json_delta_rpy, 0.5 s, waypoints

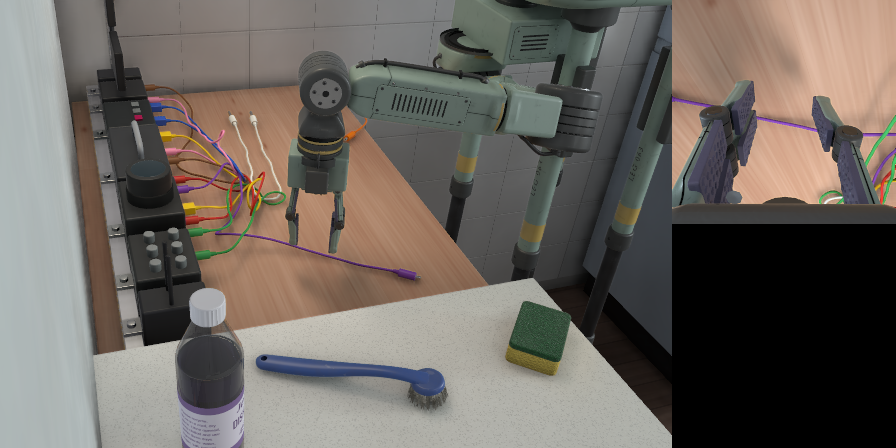R 621 280 81, 0 0 -100, 93 -37 0, 47. Base. Camera 931 1130 714, -31 -77 -56, -94 33 7

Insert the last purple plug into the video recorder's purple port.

{"arm": {"position": {"x": -67.9, "y": 16.8, "z": -4.8}, "rotation": {"roll": -0.3, "pitch": 0.3, "yaw": 42.4}}, "base": {"forward": 0.1, "left": 0.0, "turn_left": 0.0}}
